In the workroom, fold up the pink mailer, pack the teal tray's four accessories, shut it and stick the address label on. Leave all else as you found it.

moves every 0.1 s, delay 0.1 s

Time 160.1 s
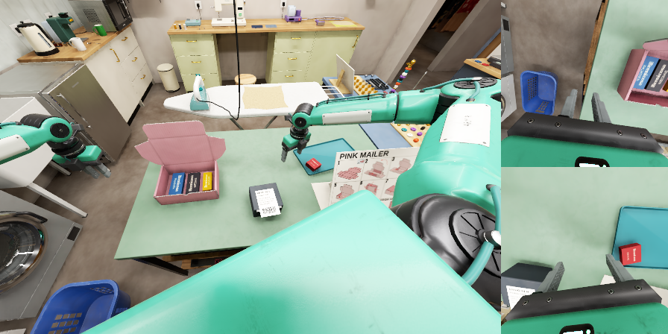C552 R553646378500600500585500553082e625554330 L363627340500600500599500512029e350547250 E475552

R557499510500496500500e525503472
R552499509
R544499507
R532501505501500499500
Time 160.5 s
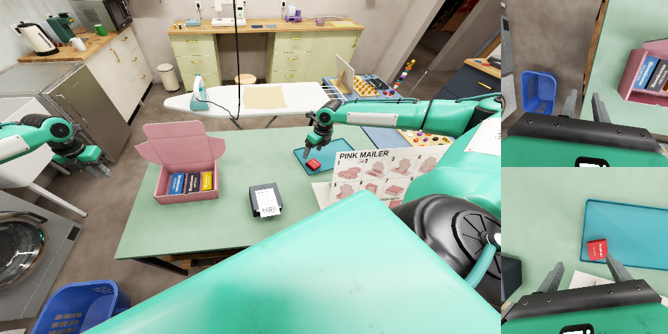C552 R576645382499600499583501556082e635556318 L363627340500600500599500512029e350547250 E475552

R520503503
R509502501
hold
R500499499
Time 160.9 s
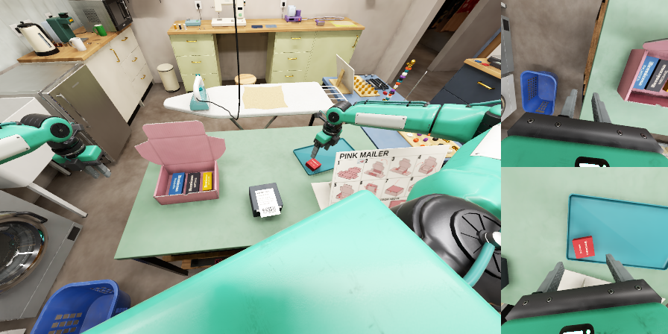C552 R582647383500600500583500556082e637557315 L363627340500600500599500512029e350547250 E475552

hold
R500502498500500500489
R502517498
R504533498
R504541498
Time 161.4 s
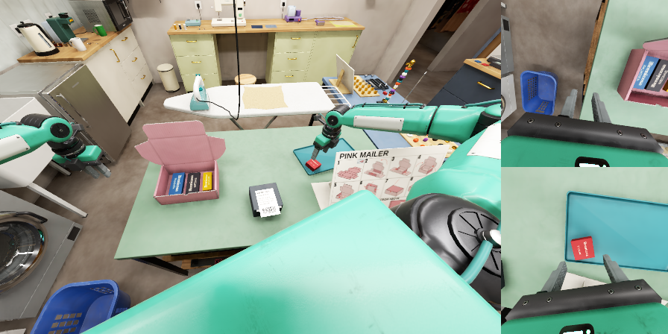C552 R583655383500600500583500556071e635558318 L363627340500600500599500512029e350547250 E475552

R502540499500500500500
R501528499
R500516498
R499509498
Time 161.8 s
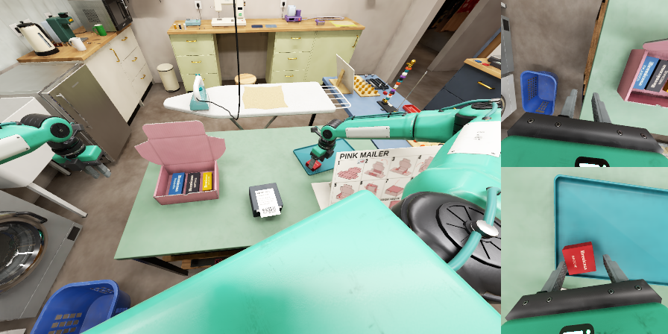C552 R584669383500600500583500556071e631560322 L363627340500600500599500512029e350547250 E475552

R500507499
R500504499
hold
hold
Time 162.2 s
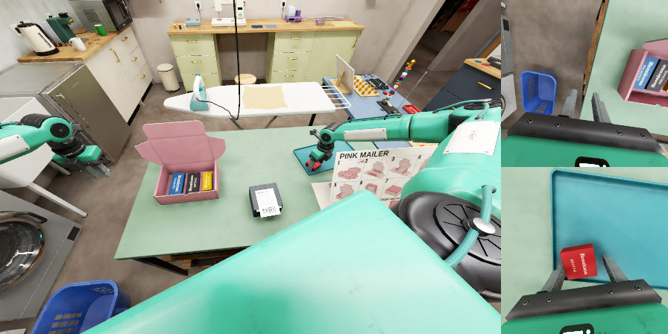C552 R584671383500600500583500556071e630560323 L363627340500600500599500512029e350547250 E475552

R500499499500500500460
R500499499500500500460
R499498499500500500460
R499498499500500500460
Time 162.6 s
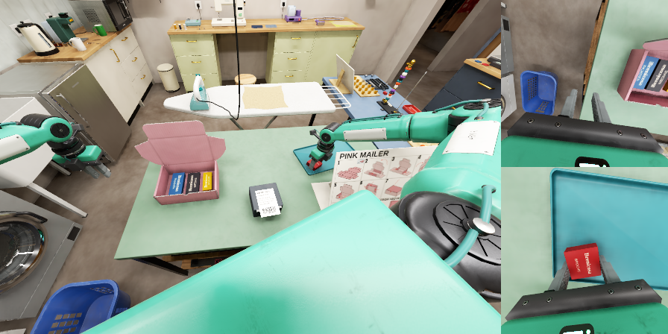C552 R584671383500600500583500556054e630560323 L363627340500600500599500512029e350547250 E475552

R500498499500500500490
R500493499500500500490
R500486499501500500490
R500475499
R500468498
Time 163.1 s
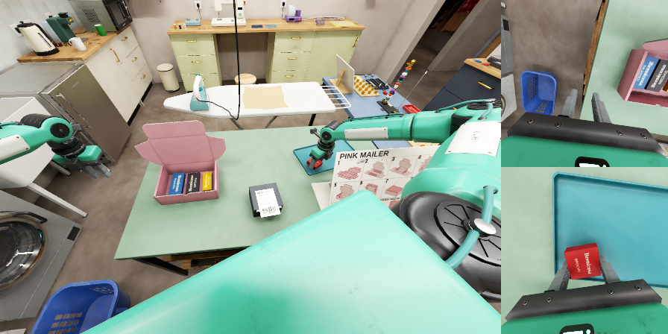C552 R584665383500600500583500556054e633559320 L363627340500600500599500512029e350547250 E475552

R499477498
hold
hold
R500499500
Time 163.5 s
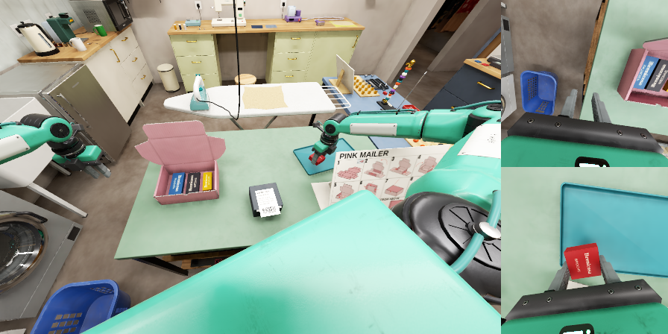C552 R584659383500600500583500556054e634559319 L363627340500600500599500512029e350547250 E475552

hold
hold
R485478503
R469459508
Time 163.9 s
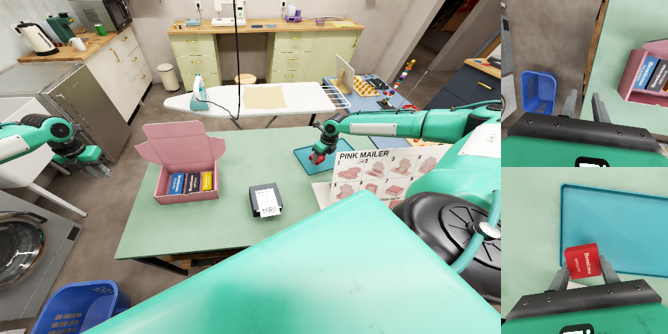C552 R583659383500600500583500556054e634558319 L363627340500600500599500512029e350547250 E475552

R458457508499501499500
R453464504499502500500
R448474499500504500500e476491526
R445483494500506500500e472490529
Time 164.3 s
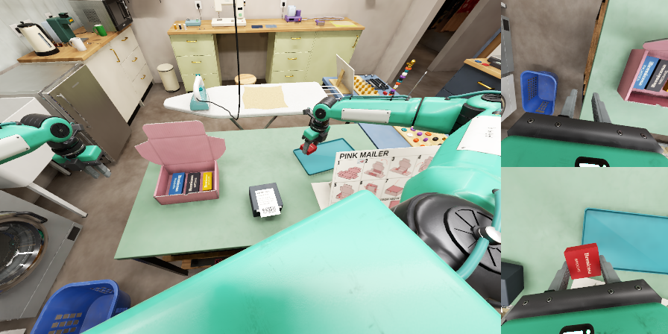C552 R564642386500600500584500554054e627555327 L363627340500600500599500512029e350547250 E475552

R444490487500507500500
R444495481500507500500
R445497476500507500500
R448498472500507501500e469497523
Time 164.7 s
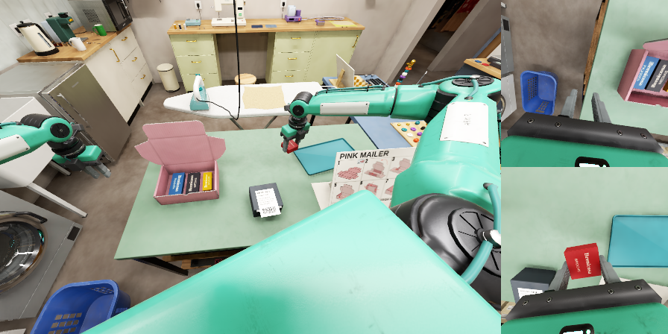C552 R536638379501600500590499543054e615553339 L363627340500600500599500512029e350547250 E475552

R449498470500508501500e466496523
R450498469500508500500e463499523
R450499468500507500500e459500523
R449500470500507501500e458501521
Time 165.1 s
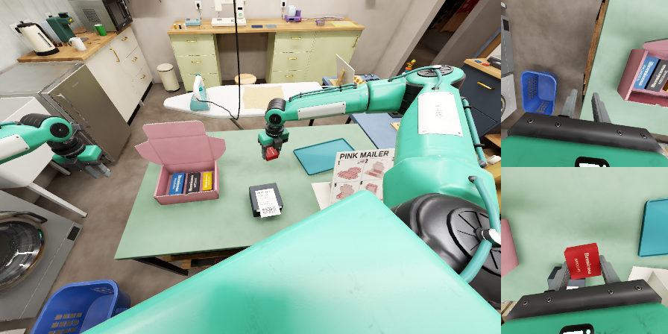C552 R514639366501600500595499532054e600553348 L363628340500600500599500512029e350547250 E475552

R447500473500507501500e451500521
R446500477500507500500
R445500481500507501500
R444503483500507501500
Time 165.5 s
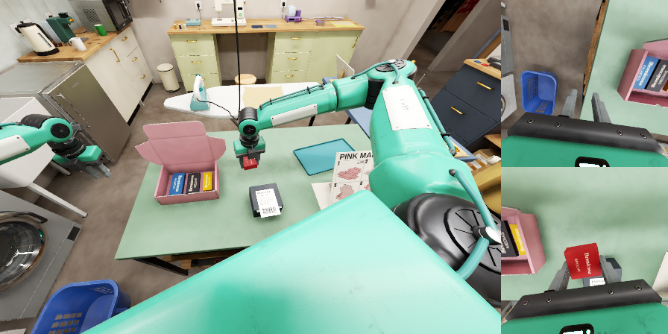C552 R493639357501600500597499523054e578554357 L363628340500600500599500512029e350547250 E475552

R443502488500507501500e442506510
R443503492500507500500e440505507
R442503496500505500500e441507502
R442504500e443508498
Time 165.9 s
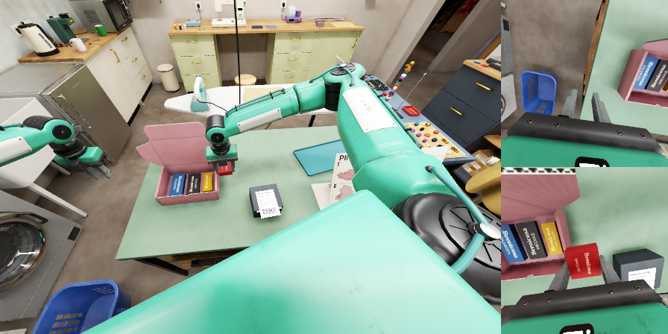C552 R464641353501600499599499512054e552556360 L363628340500600500599500512029e351547250 E475552

R442503502501501501500
R443506503
R450517503
R460530503
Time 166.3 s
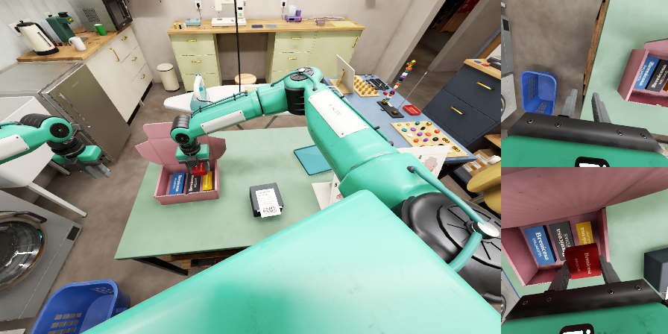C552 R441643354501600499599499511054e528562356 L363627340500600500599500512029e351547250 E475552

R478539502e470526488
R494540501e486523492
R501533501e493521494
R503523501e497515496
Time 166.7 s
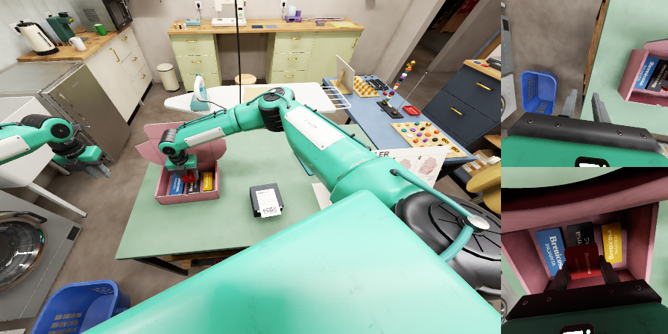C552 R433660355501600500599499511054e519572352 L364627340500600500599500512029e351547250 E475552

R502511500
hold
hold
hold
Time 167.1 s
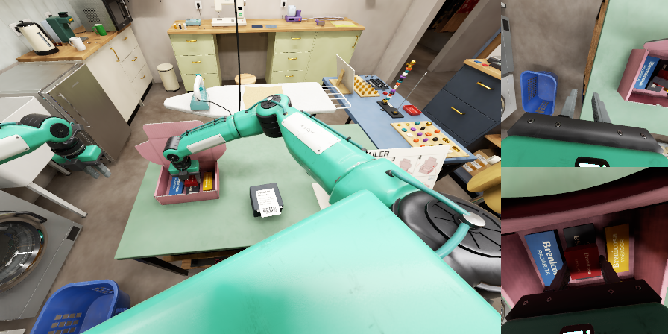C552 R433665355500600500599500511054e519573352 L364627340500600500599500512029e351547250 E475552

hold
hold
R502499500
R503499501
R503499500
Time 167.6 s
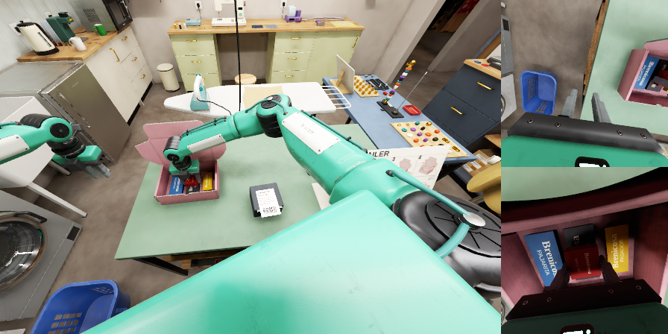C552 R433665355500600500599500511054e519573352 L364627340500600500599500512029e351547250 E475552

hold
hold
hold
R501501500
R502503500
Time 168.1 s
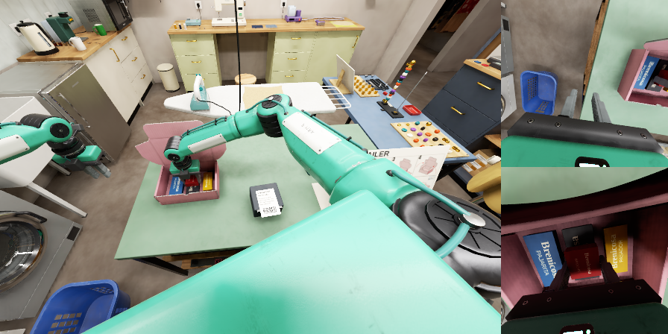C552 R433665355500600500599500511054e519573352 L364627340500600500599500512029e351547250 E475552

R502504499
R501504499
R501504499
R501504500
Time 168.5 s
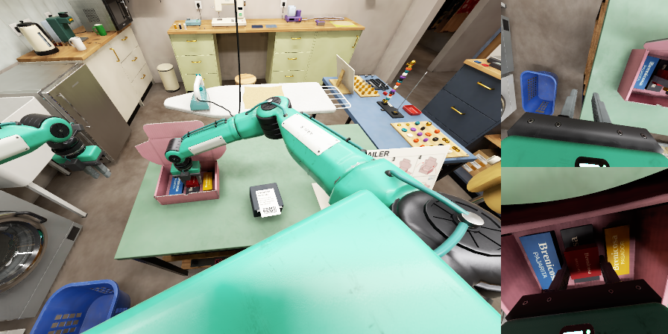C552 R433668355501600500599500511054e519575352 L364627340500600500599500512029e351547250 E475552

R501504500
R502499500
hold
R501499500
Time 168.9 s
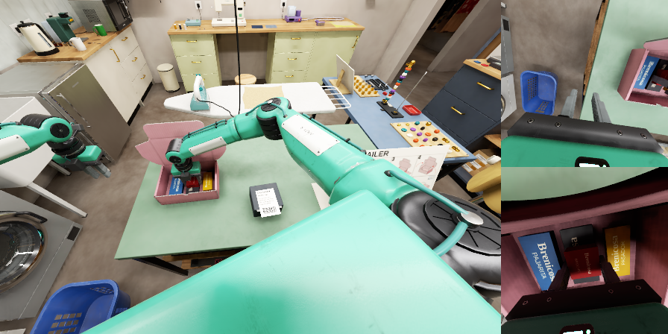C552 R433668355500600500599500511054e519575352 L363627340500600500599500512029e351547250 E475552

hold
R501499499
hold
R501499499500500500510 L506503496500498500504
R501499500500500500508 L516515486500494500500
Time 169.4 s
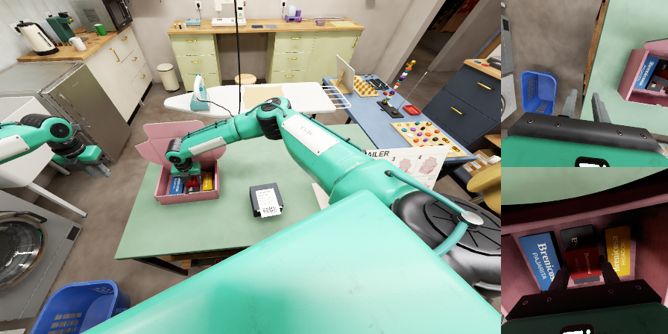C552 R433668355500600500599500511057e519575352 L364628339500600500599500513029e351547250 E475552

R501492500 L525526478500490500508
R501474499 L528529475500489500500
R502460499 L528529475500489500512e498509497
R502460499 L528529475501489500500e499509499
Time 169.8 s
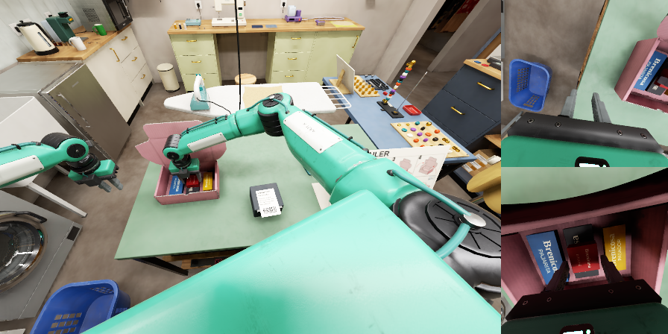C552 R433656355500600500599500511062e521570353 L377643328500600500595500531041e349551246 E475552

R502465500 L527528476500489500503
R501466499 L524525479500490500500
R508473501499498500497 L520520483500492500500
R524490505499495500500e521492507 L516514487500495500500
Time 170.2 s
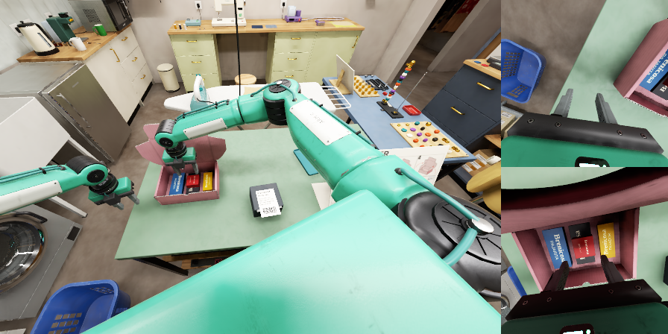C552 R434644355500600500599500513059e524563355 L385653320500600500590500543044e348556245 E475552

R539505508500492500496e532497509 L511508492500497500500
R544510509500491500500e536501508 L506503496
R544510509500491500497e537503507 L502500499500499500500
R543510509500491500500e537504505 Le500502503
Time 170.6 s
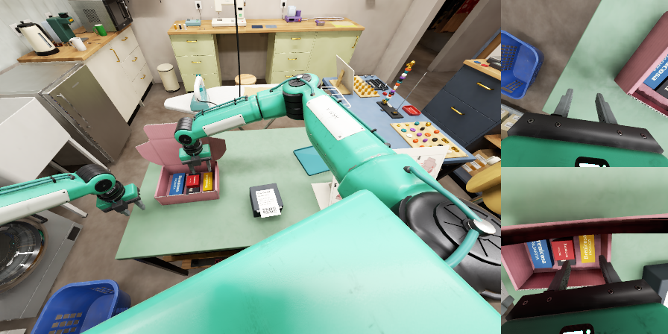C552 R452648359500600500597500525052e540561359 L387655318500600500589500546044e348557245 E475552

R543510509500491500497e537502504
R542509509500491500500 L501497500e501497503
R541510508499491500500
R537507508500492500500
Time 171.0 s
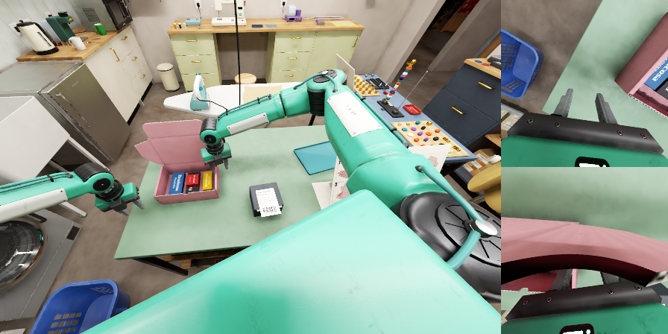C552 R470652363499600500592501539049e557561360 L387654318500600500589500546044e348556245 E475552

R532508506500494500496
R522505504500495500500
R514503502
R507500500500499500500
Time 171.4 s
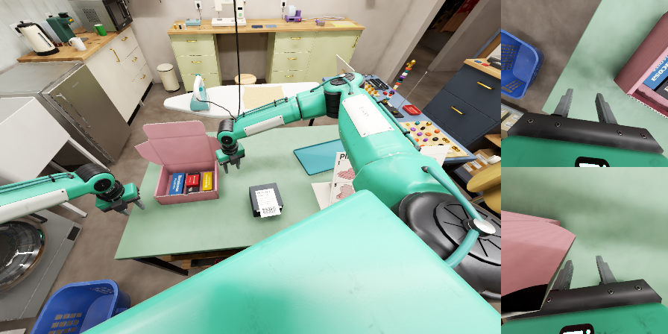C552 R480655365500600500589501545045e566562359 L387655318500600500589500546044e348556245 E475552

hold
hold
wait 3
R500500499 L502499499
hold
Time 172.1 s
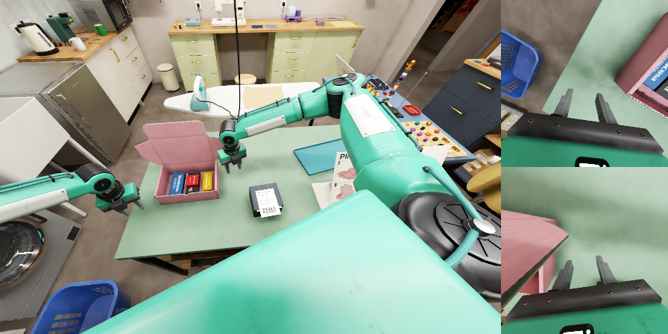C552 R481655365499600500589501546045e566562359 L388655318500600500589500546044e348556245 E475552

R500499499 L501499500
hold
hold
R500498499 L501498499
R501494499e497496500 L501494499e500496502
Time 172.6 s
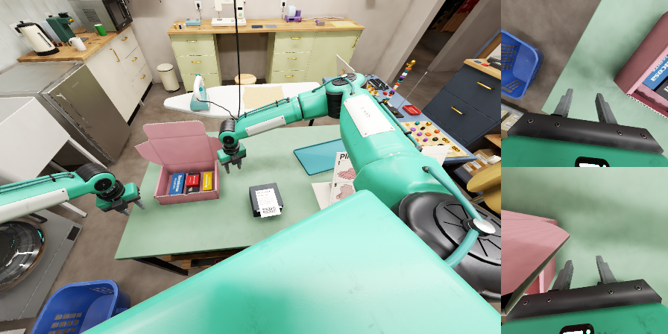C552 R480655365499600500589501545045e566562359 L388655318500600500589500546044e348556245 E475552

R501487499e498489500 L500486499e500488502
R501480500e497482500 L500480499e501481502
R501475499e497478500 L501475499e501478502
R501470499e498475500 L501470499e500475501
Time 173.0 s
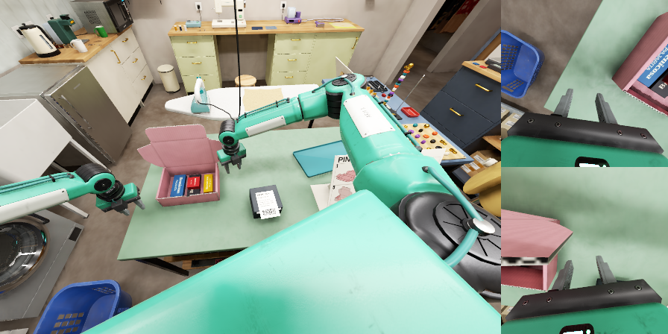C552 R480655365500600500589501545045e566561359 L388655318500600500589500546044e348555245 E475552

R501473499e498477500 L501473499e500477501
R500476499e498479500 L501476499e501478502
R500478499e497480500 L501477499e501479503
R501477500e497479500 L501477500e501479502
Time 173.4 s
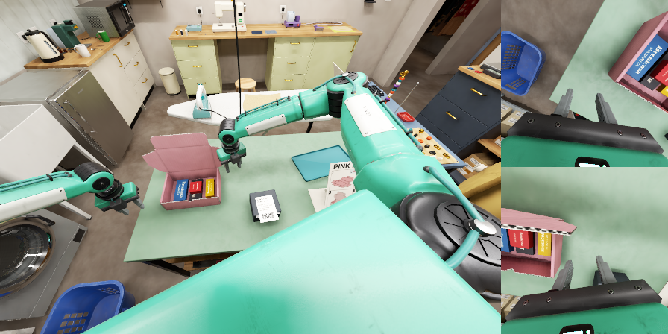C552 R480653365499600500589501546045e566560359 L388653318500600500589500546044e348554245 E475552

R501476499e498479500 L501476499e501479502
R501477499e498479500 L501477499e501478502
R501481499e496481500 L500481499e501480504
R501488499e496487500 L500488499e501486505
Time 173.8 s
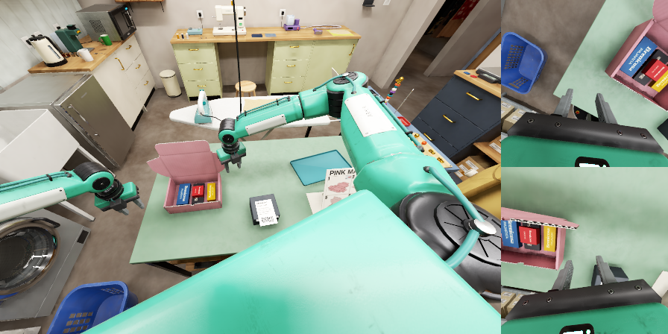C552 R480654365499600500589501545045e566560359 L388653318500600500589500546044e348554245 E475552

R501495499 L501495499
hold
hold
hold
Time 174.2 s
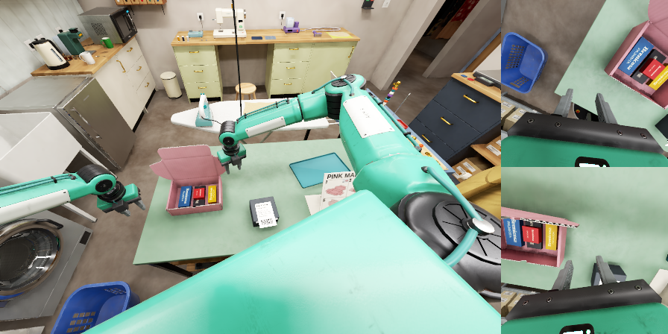C552 R480656365499600499589501545045e566563359 L388656318500600500589500546044e348557245 E475552

hold
B500501499
B500509492
B499521479
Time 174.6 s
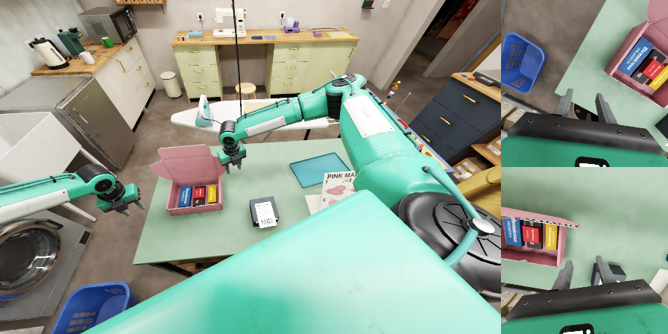C552 R480655365499600500589501546045e566563358 L388655318500600500589500546044e347557245 E475552

B499535465
B499546455
B499554448
B499558444
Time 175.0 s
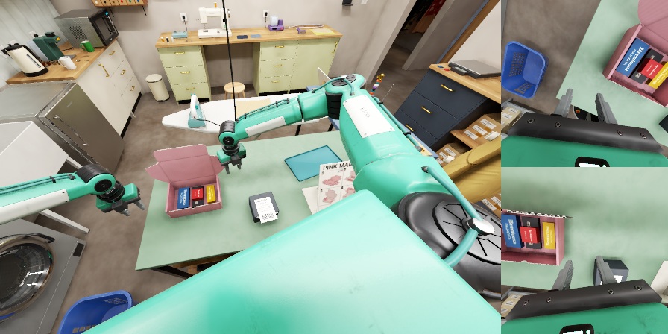C552 R480655365499600499589501545045e565563356 L387655317500600500589500546044e345557246 E475552

B500559443
B500555446
B499548453
B499538463
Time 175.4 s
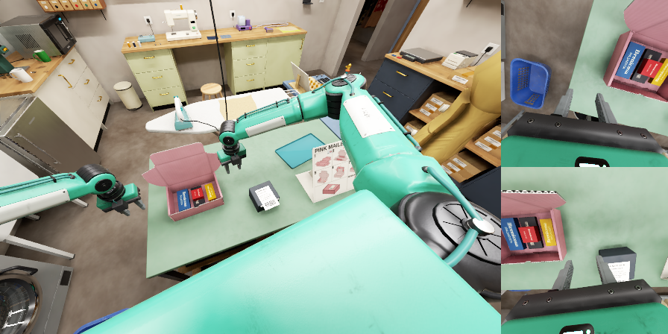C552 R481655366500600500589500545045e567563359 L388656318500600500589500546044e349557246 E475552

B500525475
B500511489
hold
L503498501
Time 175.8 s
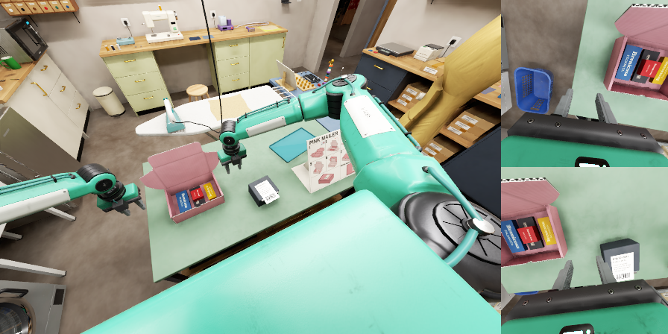C552 R481655366499600500589501545045e568563359 L388655318500600500589500546044e349557246 E475552

hold
hold
hold
hold
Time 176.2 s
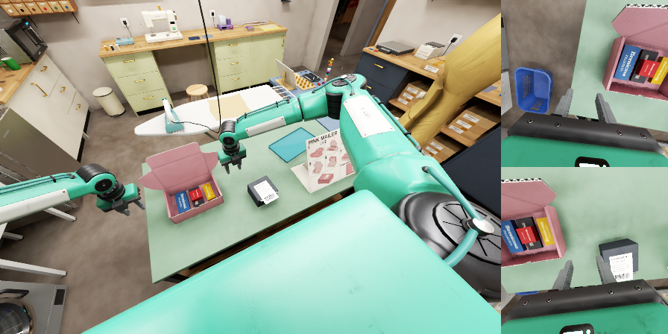C552 R480655365499600500589501545045e566563359 L388655318500600500589500546044e348557245 E475552

hold
hold
hold
R499494510502485507500 L497489508504515498500
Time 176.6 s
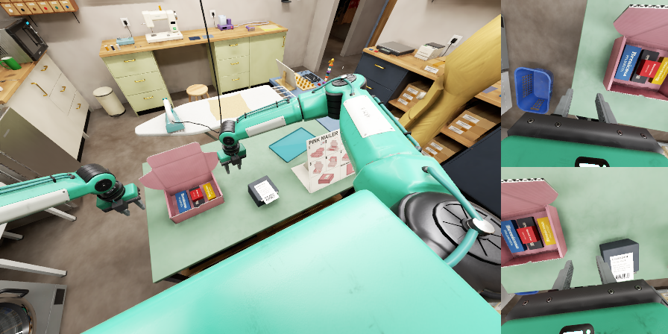C552 R480655365499600500589501546045e566563359 L388655318500600500589500546044e348557245 E475552

R497488521504471513500 L492479517509530496500
R498485524505466515500 L491474520511535496500
R498486524505466515500e521502496 L492474520511536496500e496495492
R496487524505466515500e516505496 L493475520510536496500
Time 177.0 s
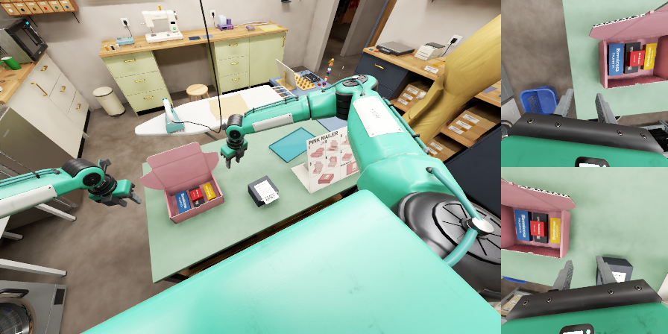C552 R479651374481598501562511578045e577563357 L384647325508599511600492504044e346554240 E475552

R495487525505465515500e513509496 L492476521510535496500
R493489524504465516500e507514497 L491480522510535496500
R490491523504466516500 L490483523511536496500
R488494522505466515500 L489487525511536496500
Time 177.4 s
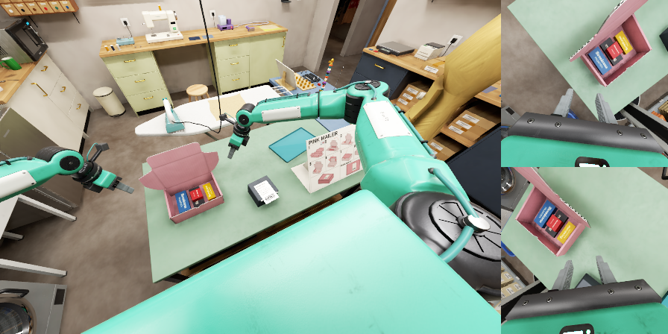C552 R477646385460591491511515598045e580568355 L380637335522596518586490451044e345556239 E475552

R486497521506466515500 L489492526510535496500
R484503518505470514500 L491500526509531496500
R483508514504476511500 L494508525508525497500
R484512507503486506500 L499514519505514499500e512514524
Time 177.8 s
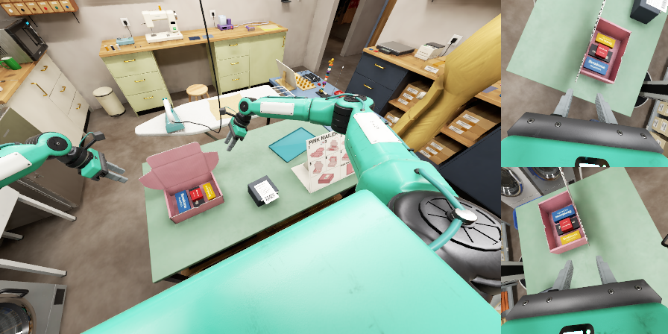C552 R469647395449582473459504591045e571579355 L376636348538591517548496413044e349564247 E475552

R487513500 L503516512e510509519
R491511496 L505513505
R495507496 L506510501
R498503497 L503505500
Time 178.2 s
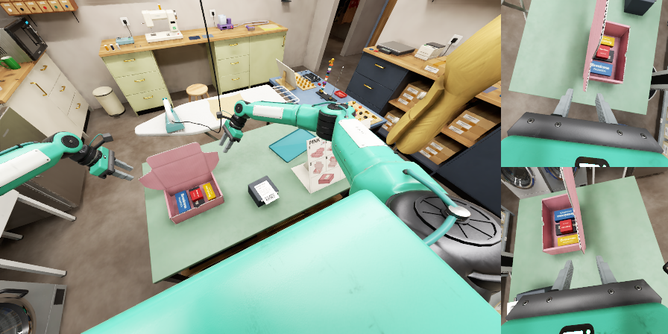C552 R465652395449581472455502589045e565583355 L377642352539590517545498411044e352567252 E475552

hold
hold
hold
R494510494e488505500 L508510501
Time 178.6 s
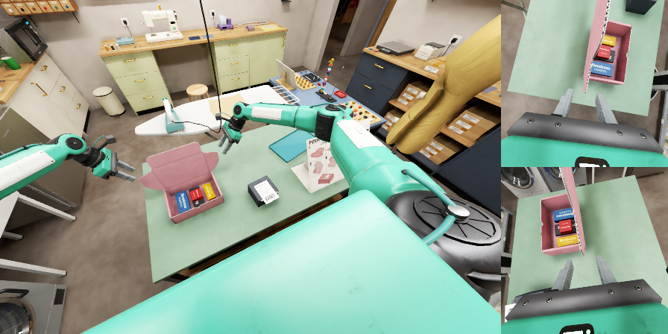C552 R464653394449582473455502589045e565583355 L377643352539591517545498411044e352567252 E475552

R487522490500499500490e481511498 L515521503500499500492
R484525489e478515497 L516526504
R486521492500500500488e481513497 L511524504500499500483
R490516493 L509518503
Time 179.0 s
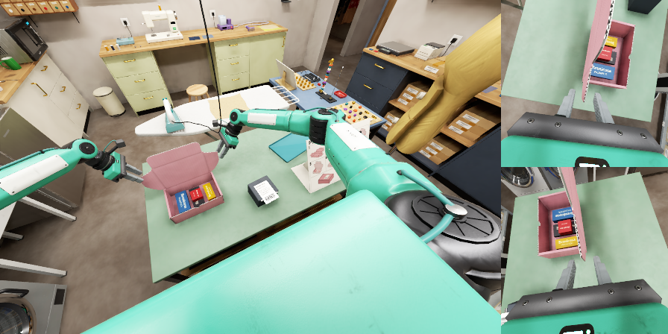C552 R459662391449581472454502589026e558587354 L383652354539591517546497411027e355573256 E475552

R494511494500500500476 L507512501501500501476
R497504496 L504504500
L502500499500500500500
hold
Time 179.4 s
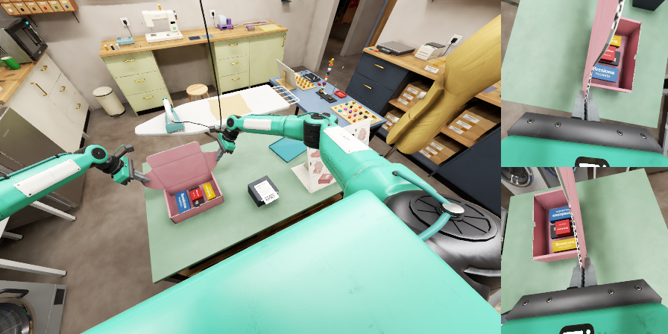C552 R456666390449581472455503589002e556589354 L384657355538591518546498411003e356574257 E475552

R499500498500502500500 L502500500500498500500
R501500493500512500500 L504500497500489500500
R503500488501523500500e527491501 L507500494500480501500e493490491
R502500485501526500500e523483503 L509500493500476501500e493484493
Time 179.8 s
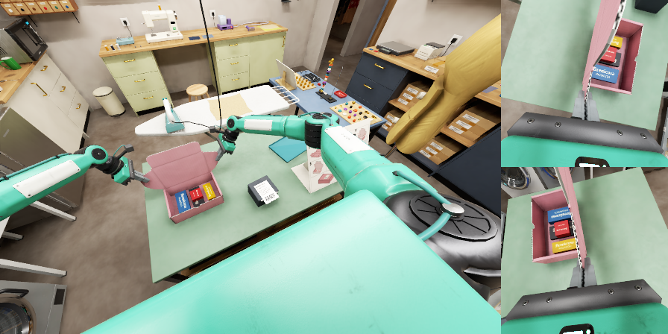C552 R457666388445582482471502596002e563587354 L385657354535591524560498420002e354572254 E475552

R500500486500524500500e513481504 L510500494500476500500e496484497
R499500487500523500500 L510500495500477500500e498485500
R498501487500522499500 L510500496499478500500
R498501486499522499500e497489503 L510499496499478500500
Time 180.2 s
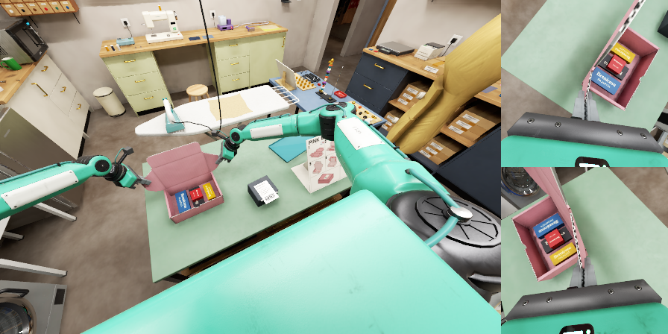C552 R458666384443582503508501600002e568577357 L388657352523591534584499446002e351565252 E475552

R496501485499522499500e499506499 L511499497499477500500
R495501485499522500500e502523494 L512499497499477500500e503494509
R494501485499522500500e502534491 L513499498500477500500e503505505
R493501486499522500500e498539489 L513499498500478500500e503516501
